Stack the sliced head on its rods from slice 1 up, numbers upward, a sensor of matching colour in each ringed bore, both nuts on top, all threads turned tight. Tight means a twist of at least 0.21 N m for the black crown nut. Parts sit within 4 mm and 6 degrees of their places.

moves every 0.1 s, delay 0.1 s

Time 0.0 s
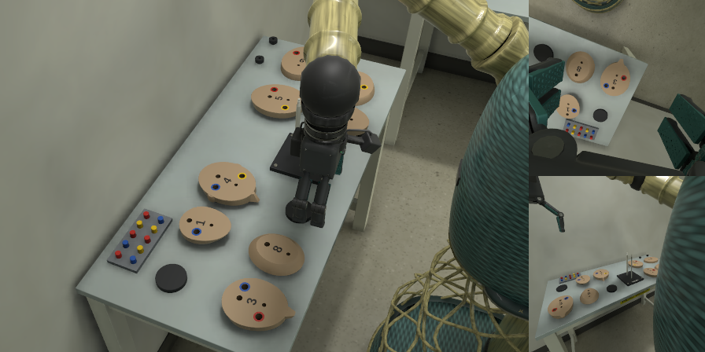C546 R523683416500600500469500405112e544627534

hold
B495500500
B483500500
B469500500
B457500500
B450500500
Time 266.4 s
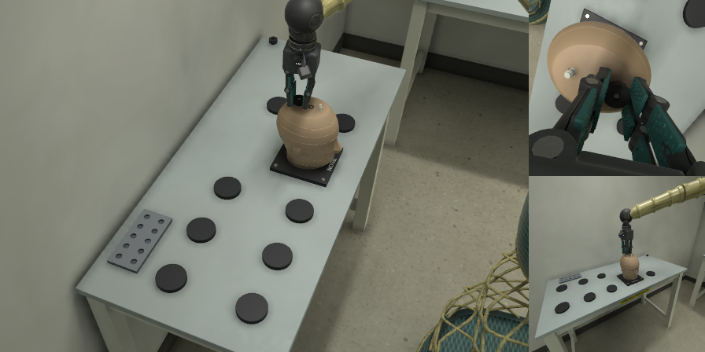C546 R522727537501600499407501537025e621637595

R500500500500551500500
R500500500500551500500
R501500500500550500500
R501500499500550500500
R501500499500551499500
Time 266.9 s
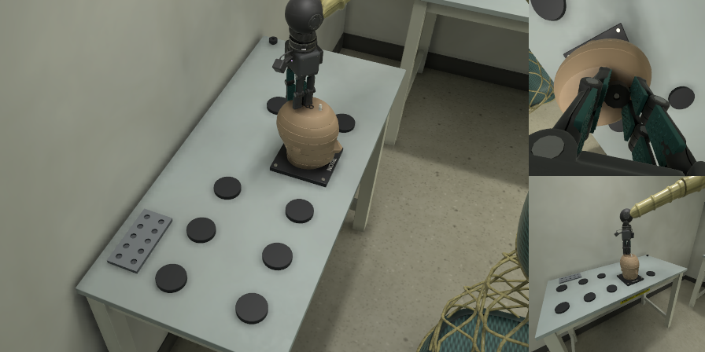C546 R522727537500600499477501597025e621628589

R500500499500543499500
R500500499501529500500e499485486
R500500500500493500500
hold
hold
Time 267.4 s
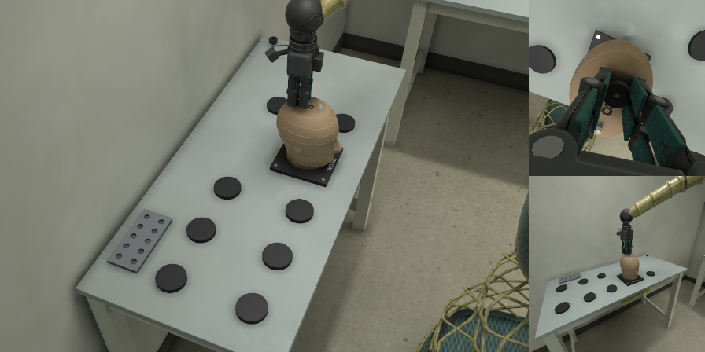C546 R522728536500600499520501598025e621624586

hold
hold
R500500499500515500500
R500500499500532500500
R500500499500539500500
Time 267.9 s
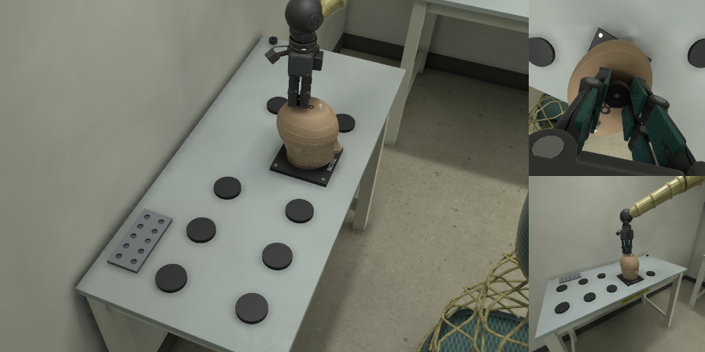C546 R522728536500600499530501595025e621622584

R500500499500538500500
R500500499500529500500
R500500499500519500500
R500500499500515499500
R500500499500514499500
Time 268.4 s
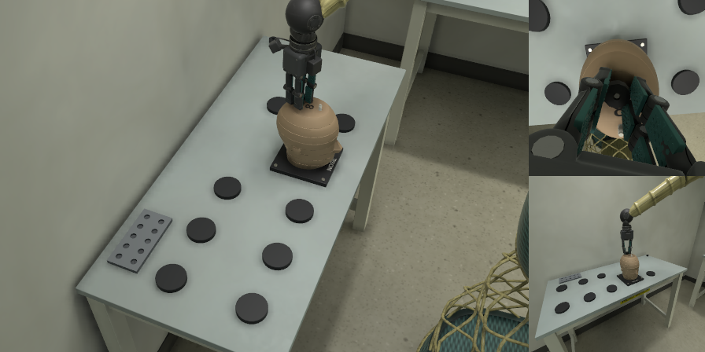C546 R522728536500600499575501567025e621616579

R500500499500514500500
R500500499500513500500
R500500499500508500500
hold
R500500499500502500500
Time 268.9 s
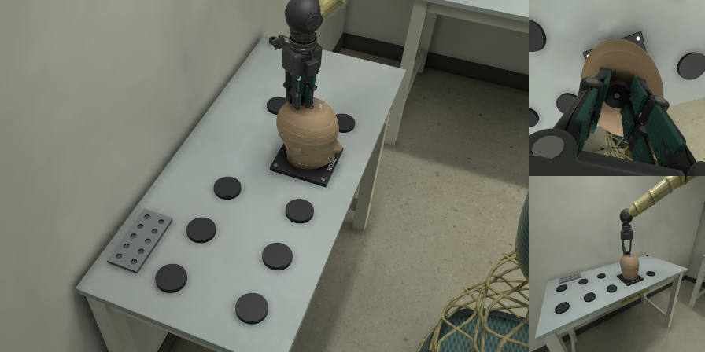C546 R522728536500600499585500552025e621614577

hold
R500500499500501500517
hold
hold
hold
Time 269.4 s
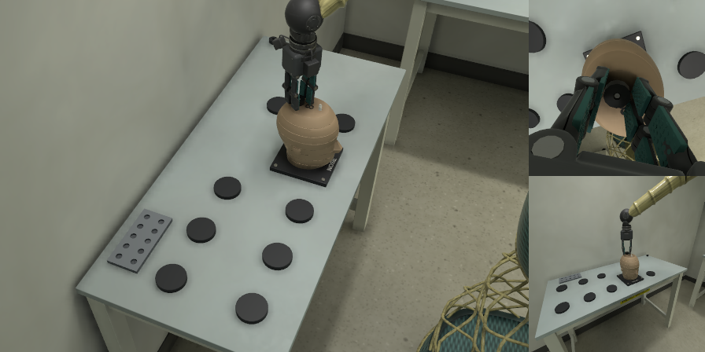C546 R522728536500600499586500551040e620614576

R500498500
R500489500
R500480501
R500474508500497500500
R499476518500493499500
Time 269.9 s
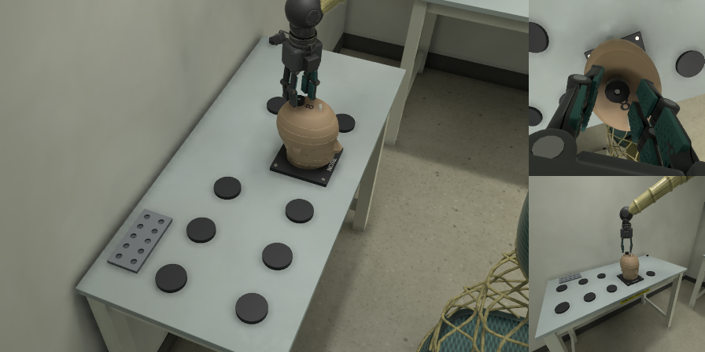C546 R522722537500600499586500552042e624612577

R496488537501483497500
R495500552502474496500
R495510557502470496500
R495513555502469496500
R495515551503469496500
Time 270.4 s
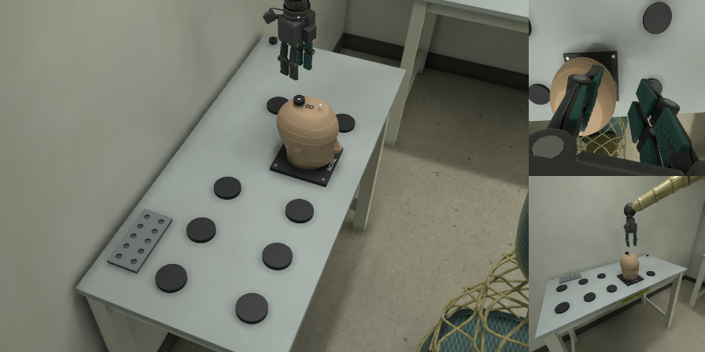C546 R520719558505600502562496579042e626621587

R495516548503468496500
R496516547503468496500
R496516547502469497500
R496517546502469497500
R496517544503468496500
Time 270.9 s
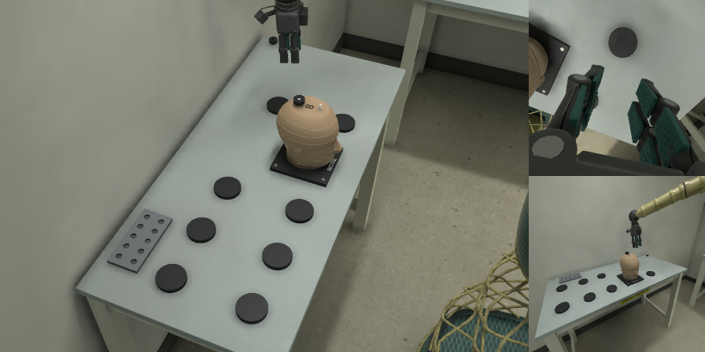C546 R518727586509599509506491599042e626634597

R496517543503468496500
R495517542503468497500
R496518543503468497500
R496519543503469497500
R495519543503469497500
